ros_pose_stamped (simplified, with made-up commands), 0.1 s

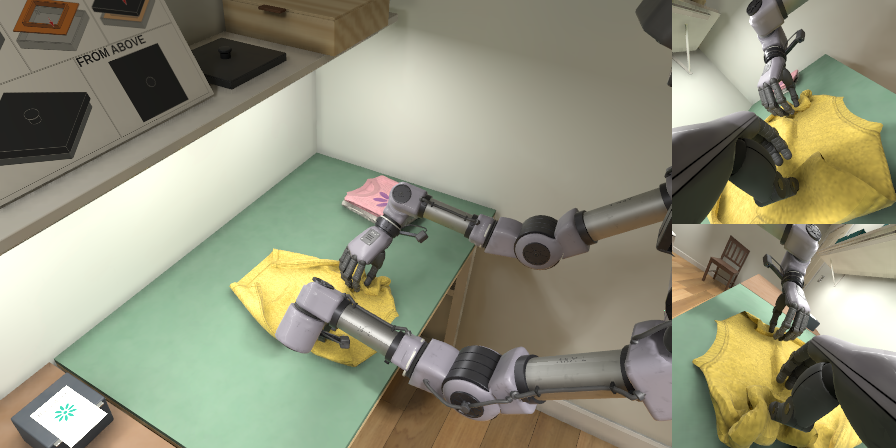R 645 -64 31, 8 23 -97, 31 92 25, 26, tips 15 26 124, 22 67 125, 5 67 125, -13 67 122, -32 68 110. L 644 103 30, 8 -23 -97, -32 91 -25, 25, tips 15 -27 125, 22 -67 125, 5 -67 125, -13 -67 121, -32 -68 110. Base. Camera 222 777 938, 40 -68 -61, -86 -51 1
right_pose: {position: {x: 0.6447, y: -0.0640, z: 0.0310}, orientation: {x: 0.159, y: 0.979, z: 0.123, w: 0.019}}
right_gripper: {position: 0.0256}
right_thumb: {thumb_x: 0.0152, thumb_y: 0.0264, thumb_z: 0.1243}
right_index: {index_x: 0.0223, index_y: 0.0670, index_z: 0.1249}
right_middle: {middle_x: 0.0050, middle_y: 0.0672, middle_z: 0.1251}
right_ring: {ring_x: -0.0126, ring_y: 0.0674, ring_z: 0.1216}
right_little: {little_x: -0.0325, little_y: 0.0682, little_z: 0.1096}
left_pose: {position: {x: 0.6438, y: 0.1032, z: 0.0303}, orientation: {x: -0.168, y: 0.978, z: -0.122, w: 0.021}}
left_gripper: {position: 0.0247}
left_thumb: {thumb_x: 0.0149, thumb_y: -0.0271, thumb_z: 0.1246}
left_index: {index_x: 0.0222, index_y: -0.0667, index_z: 0.1251}
left_middle: {middle_x: 0.0050, middle_y: -0.0669, middle_z: 0.1252}
left_ring: {ring_x: -0.0125, ring_y: -0.0668, ring_z: 0.1214}
left_little: {little_x: -0.0324, little_y: -0.0678, little_z: 0.1096}
base: {forward: 0.0000, left: 0.0000, turn_left: 0.000}

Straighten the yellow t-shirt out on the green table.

right_pose: {position: {x: 0.6481, y: -0.0556, z: 0.0318}, orientation: {x: 0.159, y: 0.977, z: 0.142, w: 0.022}}
right_gripper: {position: 0.0269}
right_thumb: {thumb_x: 0.0152, thumb_y: 0.0256, thumb_z: 0.1243}
right_index: {index_x: 0.0223, index_y: 0.0679, index_z: 0.1249}
right_middle: {middle_x: 0.0050, middle_y: 0.0681, middle_z: 0.1251}
right_ring: {ring_x: -0.0126, ring_y: 0.0684, ring_z: 0.1216}
right_little: {little_x: -0.0321, little_y: 0.0682, little_z: 0.1096}
left_pose: {position: {x: 0.6463, y: 0.0952, z: 0.0309}, orientation: {x: -0.167, y: 0.976, z: -0.139, w: 0.023}}
left_gripper: {position: 0.0270}
left_thumb: {thumb_x: 0.0149, thumb_y: -0.0255, thumb_z: 0.1246}
left_index: {index_x: 0.0222, index_y: -0.0682, index_z: 0.1251}
left_middle: {middle_x: 0.0050, middle_y: -0.0678, middle_z: 0.1252}
left_ring: {ring_x: -0.0125, ring_y: -0.0685, ring_z: 0.1214}
left_little: {little_x: -0.0323, little_y: -0.0693, little_z: 0.1096}
base: {forward: 0.0001, left: 0.0000, turn_left: 0.000}
